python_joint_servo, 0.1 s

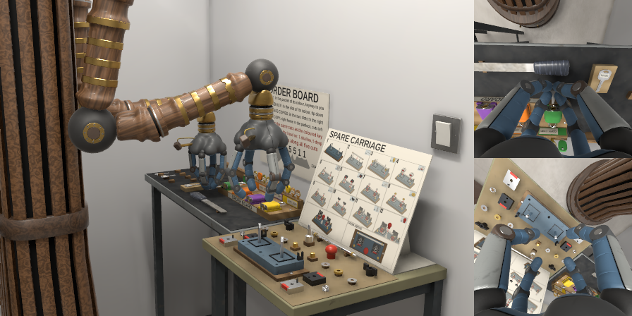R joints 13 -18 -1 130 0 -111 -97, 374 -304 184, 0 0 -100, 10 100 0, 78, tips 0 -49 179, 49 0 179, 0 48 179, -48 0 179. L joints -3 -7 4 101 2 -93 -45, 489 243 51, 2 -2 -100, -71 70 -2, 10, tips 0 13 180, 15 0 179, 0 -16 180, -17 0 180. Torso joints 679. Base. Camera -354 -1538 598, 46 86 -23, 88 -47 0
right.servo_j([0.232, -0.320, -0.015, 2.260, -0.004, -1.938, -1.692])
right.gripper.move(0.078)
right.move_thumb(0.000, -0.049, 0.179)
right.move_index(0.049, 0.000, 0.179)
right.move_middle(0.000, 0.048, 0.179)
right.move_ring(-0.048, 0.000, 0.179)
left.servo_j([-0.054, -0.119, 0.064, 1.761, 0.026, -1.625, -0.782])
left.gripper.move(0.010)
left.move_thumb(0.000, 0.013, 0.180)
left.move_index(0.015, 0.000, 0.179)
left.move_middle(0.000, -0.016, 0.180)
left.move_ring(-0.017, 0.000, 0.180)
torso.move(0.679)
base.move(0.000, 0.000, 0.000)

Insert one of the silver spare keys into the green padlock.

right.servo_j([0.233, -0.322, -0.015, 2.262, -0.004, -1.938, -1.693])
right.move_middle(0.000, 0.049, 0.179)
left.servo_j([-0.054, -0.102, 0.065, 1.745, 0.025, -1.624, -0.783])
left.gripper.move(0.000)
left.move_thumb(0.000, 0.008, 0.177)
left.move_index(0.009, 0.000, 0.176)
left.move_middle(0.000, -0.007, 0.176)
left.move_ring(-0.010, 0.000, 0.176)
